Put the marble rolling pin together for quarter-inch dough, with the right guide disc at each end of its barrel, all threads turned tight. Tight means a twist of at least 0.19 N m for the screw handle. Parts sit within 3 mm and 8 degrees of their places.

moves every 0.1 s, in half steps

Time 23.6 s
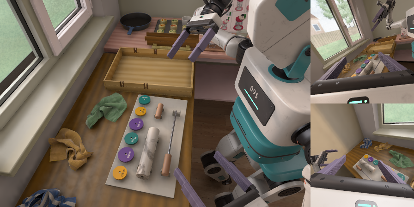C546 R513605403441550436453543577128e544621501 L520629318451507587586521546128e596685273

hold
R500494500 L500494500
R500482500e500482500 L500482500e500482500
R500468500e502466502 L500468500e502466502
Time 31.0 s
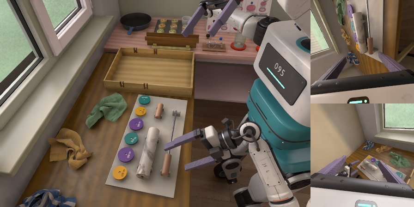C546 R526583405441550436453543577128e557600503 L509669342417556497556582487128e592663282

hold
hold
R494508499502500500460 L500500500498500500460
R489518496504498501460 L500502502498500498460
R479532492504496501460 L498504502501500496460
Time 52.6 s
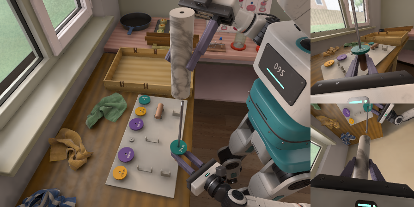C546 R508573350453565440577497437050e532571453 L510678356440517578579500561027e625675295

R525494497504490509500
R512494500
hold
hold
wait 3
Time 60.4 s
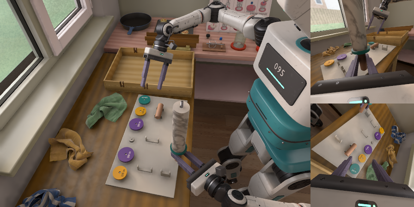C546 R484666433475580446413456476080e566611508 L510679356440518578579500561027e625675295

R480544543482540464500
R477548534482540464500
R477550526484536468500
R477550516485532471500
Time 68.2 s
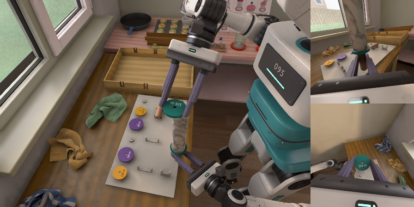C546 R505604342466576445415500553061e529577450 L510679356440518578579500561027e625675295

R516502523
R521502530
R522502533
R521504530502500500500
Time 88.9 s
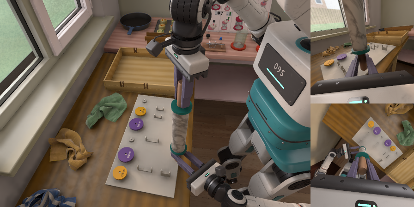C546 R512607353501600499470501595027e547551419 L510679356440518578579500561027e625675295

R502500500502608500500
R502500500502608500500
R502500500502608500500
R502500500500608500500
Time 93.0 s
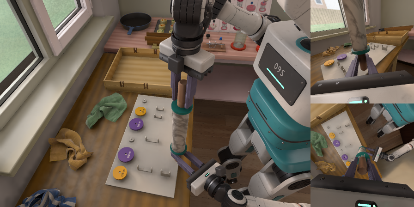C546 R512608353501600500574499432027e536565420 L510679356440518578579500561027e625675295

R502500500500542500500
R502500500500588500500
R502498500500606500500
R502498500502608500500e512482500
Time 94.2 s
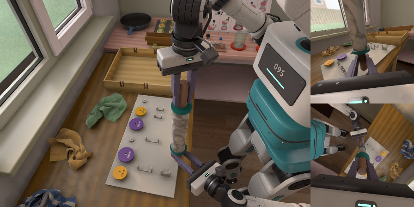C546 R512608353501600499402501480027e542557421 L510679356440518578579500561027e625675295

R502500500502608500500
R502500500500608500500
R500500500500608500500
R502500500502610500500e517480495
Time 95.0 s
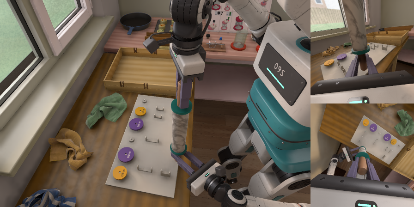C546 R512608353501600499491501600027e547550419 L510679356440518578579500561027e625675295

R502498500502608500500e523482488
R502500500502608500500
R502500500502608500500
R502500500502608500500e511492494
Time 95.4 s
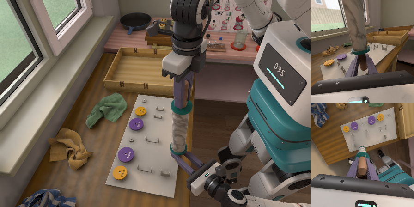C546 R512608353501600499567500574027e552547417 L510679356440518578579500561027e625675295

R502500500502608500500
R502500502500600500500e502498502
R502500500500562500500
hold
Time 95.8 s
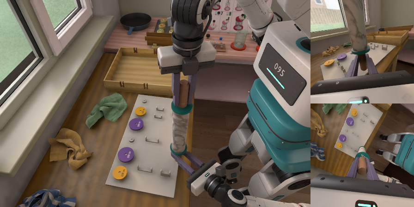C546 R512608353501600499599499515027e552546417 L510679356440518578579500561027e625675295

hold
R502500500500500500500
hold
R500500500500500500510
R500500500500498500500
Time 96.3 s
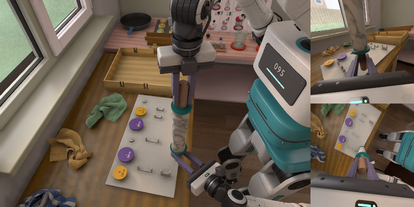C546 R512608353501600499599499514027e552547416 L510679356440518578579500561027e625675295

R502500500500488500500
R502498500500452502500
R502498500500412502500
R502498502500396500500
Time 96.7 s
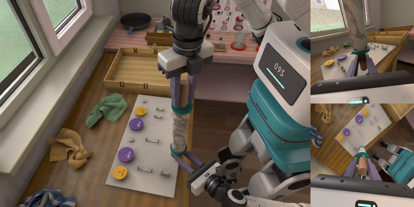C546 R512608353501600500582500557037e550548417 L510679356440518578579500561027e625675295

R502500500500394500500
R502500500500392502500
R500500500498392502500
R500498500498392500500
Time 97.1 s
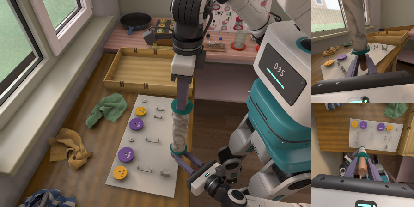C546 R512608353501600499514501599037e546552420 L510679356440518578579500561027e625675295

R502498500500392500500
R502500500500394502500
R502500500500394502500e489510504
R502498500500392500500
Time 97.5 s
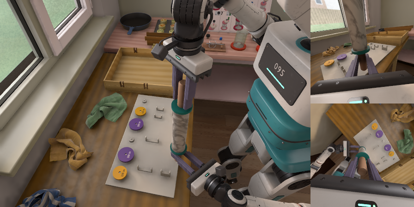C546 R512608353500600500436500577037e543555421 L510679356440518578579500561027e625675295

R502500500500392500500
R500500500498392500500
R502500500498392500500
R502498500500392502500
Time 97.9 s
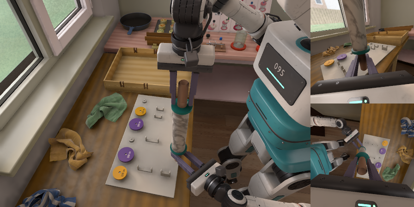C546 R512608353501600499400501505037e540559421 L510679356440518578579500561027e625675295

R502500500500392502500e496508499
R502500500500392500500
R502498502500394500500
R502498500500394500500
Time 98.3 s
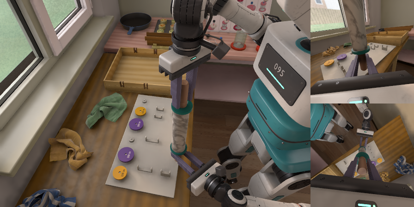C546 R512608353501600500429500430037e538561421 L510679356440518578579500561027e625675295

R500500500500392500500
R500500500500392502500
R502500500500392502500
R504498501500392500500e502496500
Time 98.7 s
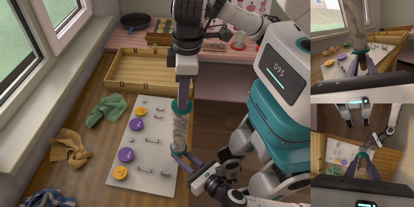C546 R512608353500600500504500400037e537565420 L510679356440518578579500561027e625675295

R502500500500392500500
R502498500500392500500
R502500500500400500488e498506500
R500500500500438500500
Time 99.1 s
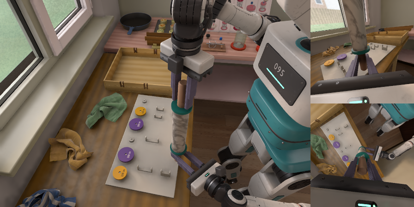C546 R512608353501600500572499430037e536565420 L510679356440518578579500561027e625675295

R502498500500484500500
R502500500500540500500
R502500500500586500500
R502500500500606500500
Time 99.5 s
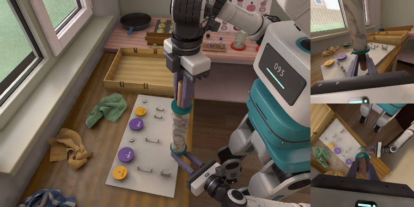C546 R512608353501600500539499408027e537564420 L510679356440518578579500561027e625675295

R502500500500608500500
R502500500502608500500
R500498500502608500500e512482500
R500500500500610500500
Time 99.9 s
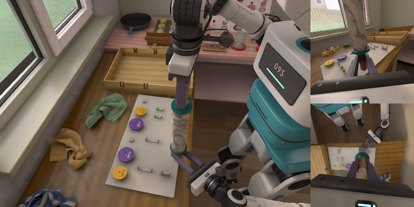C546 R512608353501600500458500409027e538561421 L510679356440518578579500561027e625675295

R502500500500610500500
R502500500502608500500
R502500500502608500500
R502500500500608500500
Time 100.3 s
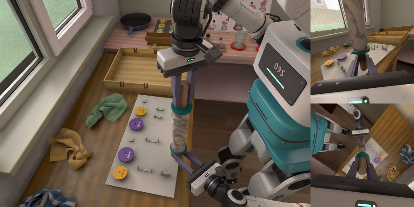C546 R512608353501600500404501471027e540558421 L510679356440518578579500561027e625675295

R502500500500608500500e515480499
R502500500502608500500
R502498498502608500500
R502500500502608500500
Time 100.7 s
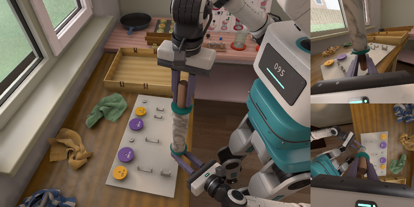C546 R512608353501600500414501551027e543555420 L510679356440518578579500561027e625675295

R500500502500608500500
R502500500500608500500
R502500500502608500500e520480492
R502500500502608500500
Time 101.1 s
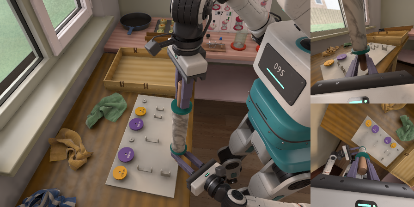C546 R512608353501600499480501598027e546551419 L510679356440518578579500561027e625675295

R500500500502608500500
R500500500502608500500
R502500500502608500500
R502500500500608500500
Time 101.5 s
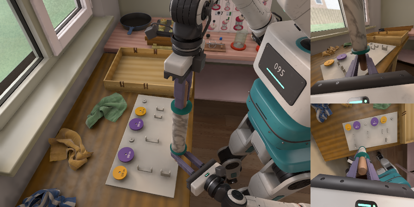C546 R512608353501600499559500581027e550548418 L510679356440518578579500561027e625675295

R502500500500608500500
R502500500502608500500
R502500500502602500500
R502500500500562500500
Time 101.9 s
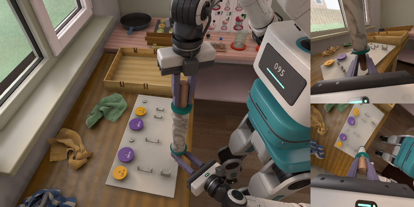C546 R512608353501600499598499517027e554546416 L510679356440518578579500561027e625675295

R502500500500520500500
hold
hold
R502500500500498500510
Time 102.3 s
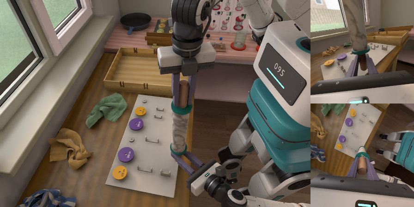C546 R512608353501600499599499514027e554545415 L510679356440518578579500561027e625675295

R502500500500490500500
R500500500500452500500
R500500500500412502500
R500500502500394502500
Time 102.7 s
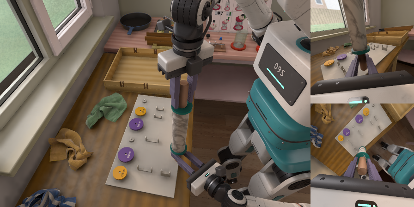C546 R512609353500600500582500557037e552547417 L510679356440518578579500561027e625675295

R502498502500392500500
R502498500500392500500
R502500500498392500500
R502500500498394500500
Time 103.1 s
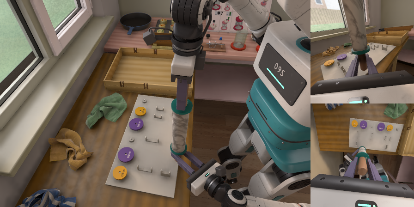C546 R512608353501600499513500599037e547550419 L510679356440518578579500561027e625675295

R500498500500394502500
R502498500500392502500
R502500500500392500500
R502500500500392500500
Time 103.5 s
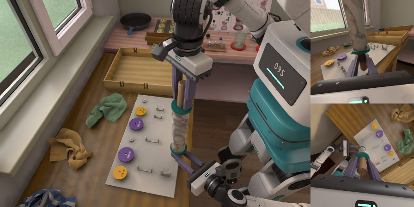C546 R512608353501600500436500577037e543554420 L510679356440518578579500561027e625675295

R500500500498392500500e491510502
R502500500498394500500
R502498500500394502500
R502498500500392502500
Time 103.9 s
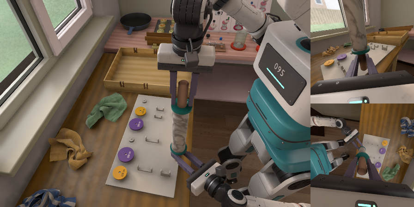C546 R512608353500600500400500505037e541557421 L510679356440518578579500561027e625675295

R502500500500392500500
R502500500500392500500
R500500500500392500500
R500498500500392500500
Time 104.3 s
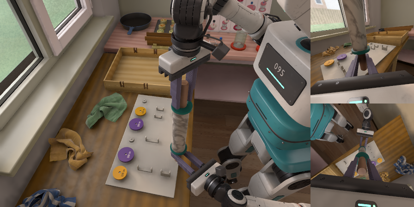C546 R512608353501600500429500430037e538561421 L510679356440518578579500561027e625675295

R502500500498392500500
R504500501498392502500e493508505
R502500500500394502500
R502498500500394502500
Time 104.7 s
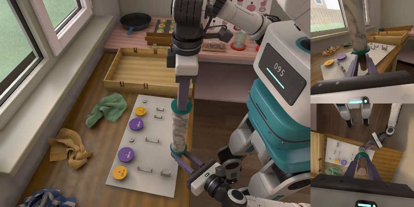C546 R512608353500600499504499400037e537564421 L510679356440518578579500561027e625675295

R502500500500392500500e500502498
R500500502500392500500e504494499
R502498500500400502488
R502498500500436502500
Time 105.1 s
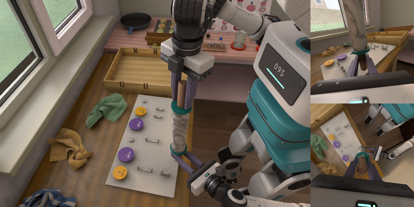C546 R512608353500600499572499430037e537564421 L510679356440518578579500561027e625675295

R502500500500484500500
R502500500500542500500
R502500500502586500500
R500498500500604498500
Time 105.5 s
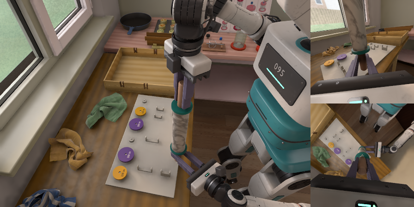C546 R512608353501600500539499408027e537564421 L510679356440518578579500561027e625675295

R500498500500608500500
R502498500502610500500e514480503
R502500500502608500500
R502500500500608500500
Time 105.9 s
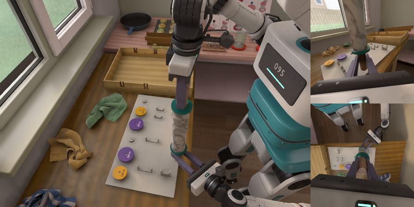C546 R512608353501600500458500409027e539560421 L510679356440518578579500561027e625675295

R502500500500608500500
R502498500500608500500
R502498500500608500500
R502500500500608500500e513480496
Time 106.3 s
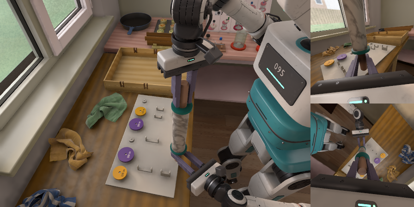C546 R512609353501600499405501470027e541558421 L510679356440518578579500561027e625675295

R500500500500608500500
R502498500500608500500
R502498500502610500500
R502500498502610500500
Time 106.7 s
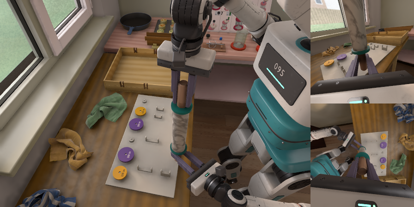C546 R512609353501600500414501551027e544554420 L510679356440518578579500561027e625675295

R500500500500608500500e517482495
R500500502500608500500
R502498500502608500500
R502498498502608500500
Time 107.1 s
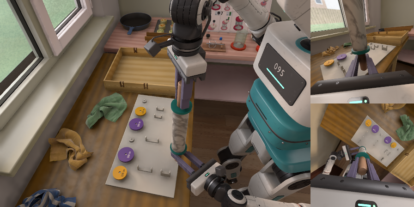C546 R512609353501600500480501598027e547551419 L510679356440518578579500561027e625675295

R502500500502608500500
R502500502502608500500e522482492
R502500502502608500500
R502498500502608500500e513490494
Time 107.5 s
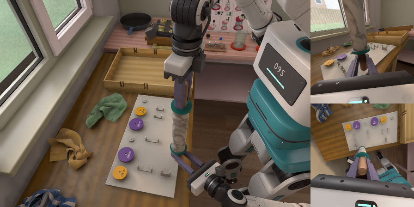C546 R512609353501600499559500581027e551547417 L510679356440518578579500561027e625675295

R502500500502608500500
R500500500502608500500e502500498
R502500500502600500500
R500500502500562500500
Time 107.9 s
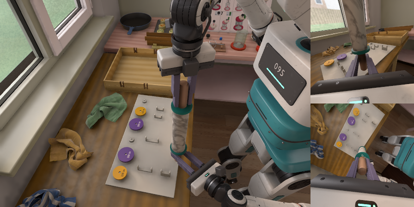C546 R512609353501600499598499518027e553546416 L510679356440518578579500561027e625675295

R502498500500522500500
hold
hold
R502500500500496500509
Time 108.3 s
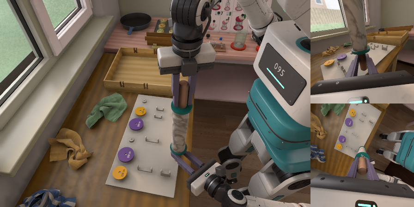C546 R512609353501600499599499514027e553546416 L510679356440518578579500561027e625675295

R502500500500488500500
R502500500500452500500
R500498500500412502500
R500498500500396502500
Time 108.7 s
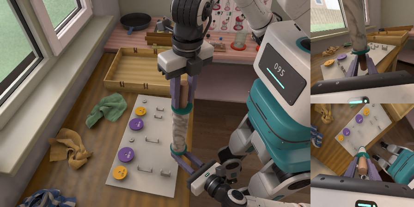C546 R512609353500600500582500557036e551547417 L510679356440518578579500561027e625675295

R502500502500394500500
R502500500500392500500
R502500500498392500500
R502498500498392502500e488510510
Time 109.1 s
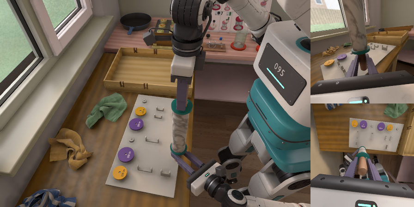C546 R512609353501600499514501599036e546551419 L510679356440518578579500561027e625675295

R502498500500392502500
R502498500500394502500
R500500500500394500500
R500500502500392500500
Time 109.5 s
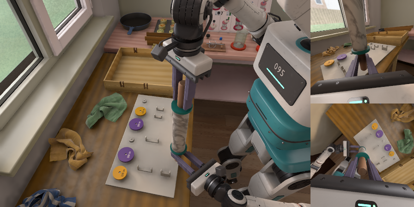C546 R512609353500600500436500577036e543554420 L510679356440518578579500561027e625675295

R502500500500392500500
R502500500500392500500
R502500500498392500500e491510502
R502500500498394500500
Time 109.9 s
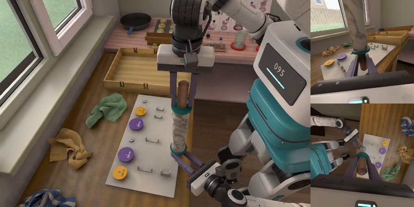C546 R512609353501600499400501505036e541558421 L510679356440518578579500561027e625675295

R502498500500394502500
R500500500500392502500
R502500500500392500500
R502498500500392500500
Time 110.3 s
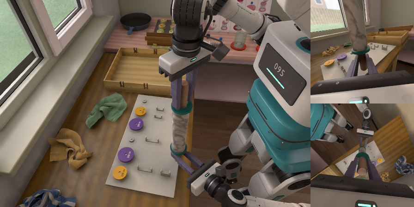C546 R512609353501600500429500430036e538561421 L510679356440518578579500561027e625675295

R502498500500392500500
R502500500500392500500
R500500500498394502500e494508501
R502500500500394502500
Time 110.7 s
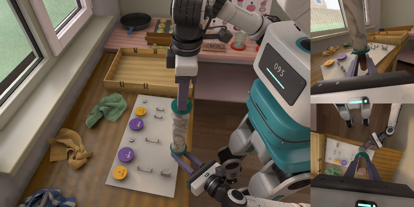C546 R512609353500600499503499400036e537564421 L510679356440518578579500561027e625675295

R502500500500400500489e502496498
R502500500500436500500
R502498500500484500500
R502498500500540500500
